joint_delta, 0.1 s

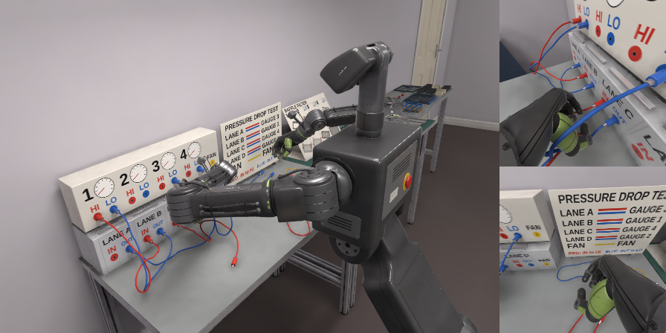R joints 86 72 -88 126 59 -52 97, 475 -207 189, 12 57 -81, 94 -33 -10, 4, tips 17 33 107, 18 61 108, 6 43 74, -10 40 66, -22 39 59. L joints 81 30 -96 96 45 -97 165, 565 171 83, 47 -17 -87, -9 -99 14, 9, tips 17 -30 106, 18 -64 108, 7 -43 74, -10 -40 66, -21 -39 60. Torso joints 425. Base. Camera -299 785 738, 62 -66 -42, -75 -66 -6

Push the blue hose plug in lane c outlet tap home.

R500501500499500501499501t500500500i500500500m500500500r500500500l500500500 L532590489646499511463498t500498500i500502499m500499500r500500500l500500500 B500500500
